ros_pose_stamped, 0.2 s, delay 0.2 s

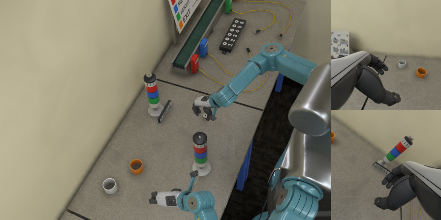R 507 -143 185, 0 0 -100, 97 -25 0, 37, tips 15 21 125, 21 72 125, 4 73 125. L 470 281 256, 33 -47 -82, -81 -58 0, 65, tips 15 -7 124, 21 -87 125, 4 -87 125. Base. Camera 85 775 1554, 34 -51 -79, -89 -44 -10
right_pose: {position: {x: 0.5071, y: -0.1426, z: 0.1849}, orientation: {x: 0.790, y: 0.613, z: 0.001, w: 0.001}}
right_gripper: {position: 0.0367}
right_thumb: {thumb_x: 0.0151, thumb_y: 0.0207, thumb_z: 0.1245}
right_index: {index_x: 0.0212, index_y: 0.0721, index_z: 0.1253}
right_middle: {middle_x: 0.0039, middle_y: 0.0727, middle_z: 0.1255}
left_pose: {position: {x: 0.4696, y: 0.2813, z: 0.2559}, orientation: {x: 0.848, y: -0.436, z: 0.268, w: 0.140}}
left_gripper: {position: 0.0652}
left_thumb: {thumb_x: 0.0152, thumb_y: -0.0068, thumb_z: 0.1244}
left_index: {index_x: 0.0214, index_y: -0.0871, index_z: 0.1253}
left_middle: {middle_x: 0.0037, middle_y: -0.0869, middle_z: 0.1251}
base: {forward: 0.0000, left: 0.0000, turn_left: 0.000}

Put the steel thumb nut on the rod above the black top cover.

right_pose: {position: {x: 0.5341, y: -0.2187, z: 0.1243}, orientation: {x: 0.862, y: 0.507, z: 0.003, w: 0.002}}
right_gripper: {position: 0.0377}
right_thumb: {thumb_x: 0.0151, thumb_y: 0.0205, thumb_z: 0.1239}
right_index: {index_x: 0.0209, index_y: 0.0729, index_z: 0.1250}
right_middle: {middle_x: 0.0039, middle_y: 0.0733, middle_z: 0.1260}
left_thumb: {thumb_x: 0.0154, thumb_y: -0.0060, thumb_z: 0.1244}
left_index: {index_x: 0.0214, index_y: -0.0867, index_z: 0.1253}
left_middle: {middle_x: 0.0037, middle_y: -0.0871, middle_z: 0.1251}
base: {forward: -0.0001, left: -0.0002, turn_left: 0.000}
